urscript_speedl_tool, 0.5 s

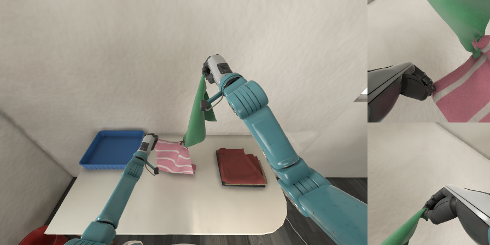R 81 203 478, -17 59 79, -12 -81 57, 0, tips 15 46 121, 22 55 126, 6 54 124. L -154 571 491, 13 65 75, -11 76 -64, 0, tips 21 -48 121, 22 -58 127, 5 -44 120. Base. Head 0 42. Camera 911, 0 67 74, 100 0 0

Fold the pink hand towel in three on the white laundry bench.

speedl(in_tool([0.018, -0.109, -0.030, 0.02, -0.02, 0.00]), a=5) # right
rq_move(255) # right
set_thumb([0.000, 0.000, 0.000]) # right
set_index([0.000, 0.000, 0.000]) # right
set_middle([0.000, 0.000, 0.000]) # right
speedl(in_tool([0.013, 0.102, -0.013, -0.06, 0.00, 0.00]), a=5) # left
rq_move(255) # left
set_thumb([0.000, 0.000, 0.000]) # left
set_index([0.000, 0.000, 0.000]) # left
set_middle([0.000, 0.000, 0.000]) # left
set_base([0.000, 0.000, 0.000])
set_head([0.00, 0.00])
